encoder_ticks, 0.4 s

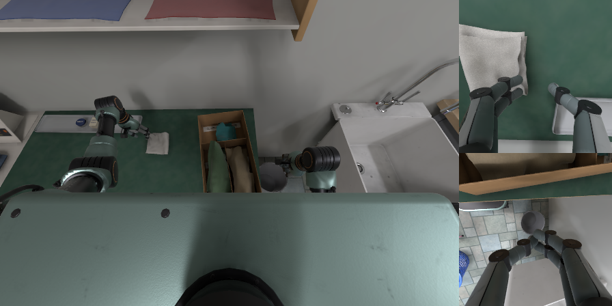R joints -24 4 139 6 -101 4, 325 -232 157, 25 5 -97, 97 0 25, 0, tips 0 -4 145, 12 5 146, -12 4 146. L joints 29 27 52 24 -84 -107, 535 479 53, 0 -1 -100, 2 100 -1, 40, tips 0 29 146, 12 -28 147, -12 -28 147. Torso joints 852. Base. Head 0 66. Camera 112 1 770, 41 0 -91, 0 -100 0
1776,2095,3633,2120,903,2088,0,0,-4,145,12,5,146,-12,4,146,2382,2352,2638,2319,1087,827,40,0,29,146,12,-28,147,-12,-28,147,852,0,0,2048,2048,2797

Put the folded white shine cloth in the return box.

1776,2095,3633,2121,903,2088,0,0,-3,145,12,3,145,-12,2,145,2363,2351,2689,2316,1060,848,40,0,29,146,12,-28,147,-12,-28,147,852,0,0,2048,2048,2797
